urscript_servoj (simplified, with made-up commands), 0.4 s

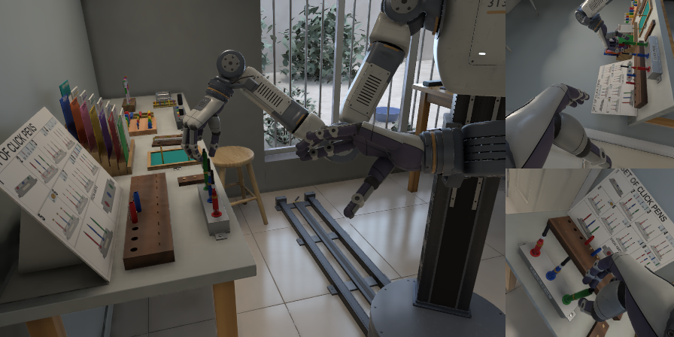R joints 25 16 72 107 7 -102 -44, 329 -644 130, 0 -1 -100, 87 -50 0, 23, tips 15 28 124, 24 65 125, 6 66 125, -10 40 66, -22 39 60. L joints 53 -6 -61 63 108 -32 -110, 563 -298 208, 48 -71 -52, 51 71 -49, 96, tips 15 12 123, 21 -106 124, 4 -106 125, -13 -107 122, -28 -104 102. Torso joints 716. Base. Camera 1085 -207 453, -85 -35 -39, -36 93 -4
right: servoj([0.4332, 0.2797, 1.2651, 1.8639, 0.1223, -1.7875, -0.7681])
right: rq_move(194)
right: set_thumb([0.015, 0.028, 0.124])
right: set_index([0.024, 0.065, 0.125])
right: set_middle([0.006, 0.066, 0.125])
right: set_ring([-0.010, 0.040, 0.066])
right: set_little([-0.022, 0.039, 0.060])
left: servoj([0.9334, -0.1080, -1.0712, 1.0987, 1.8826, -0.5657, -1.9211])
left: rq_move(0)
left: set_thumb([0.015, 0.012, 0.123])
left: set_index([0.021, -0.106, 0.124])
left: set_middle([0.004, -0.106, 0.125])
left: set_ring([-0.013, -0.107, 0.122])
left: set_little([-0.028, -0.104, 0.102])
set_torso([0.716])
set_base([0.000, 0.000, 0.0000])

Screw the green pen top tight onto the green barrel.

right: servoj([0.2290, 0.5844, 1.1618, 1.5047, 0.7325, -2.0047, -1.2216])
right: rq_move(193)
right: set_middle([0.006, 0.067, 0.125])
right: set_little([-0.021, 0.039, 0.059])
left: servoj([0.9310, -0.1082, -1.0714, 1.0986, 1.8823, -0.5648, -1.9237])
set_torso([0.717])
set_base([0.000, 0.000, -0.0001])
